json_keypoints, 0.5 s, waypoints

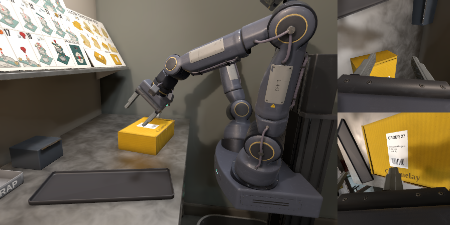R 452 -48 130, 20 52 -83, -15 -82 -55, 0. L 491 156 182, 65 -13 -75, 74 -14 66, 79. Base. Camera 290 839 365, 12 -96 -24, -99 -13 3
{"right": {"points": [428.1, -110.9, 229.4, 453.6, -40.0, 135.5, 450.6, -56.3, 124.4]}, "left": {"points": [413.0, 170.6, 272.6, 527.4, 148.5, 215.1, 453.9, 162.6, 149.6]}, "base": [0.0, 0.0, 0.000]}

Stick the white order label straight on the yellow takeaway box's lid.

{"right": {"points": [394.7, -212.1, 279.3, 425.8, -114.1, 203.9, 412.1, -184.6, 156.0]}, "left": {"points": [411.8, 170.1, 272.7, 526.1, 147.6, 215.4, 453.1, 161.5, 149.9]}, "base": [-0.1, -0.1, -0.001]}
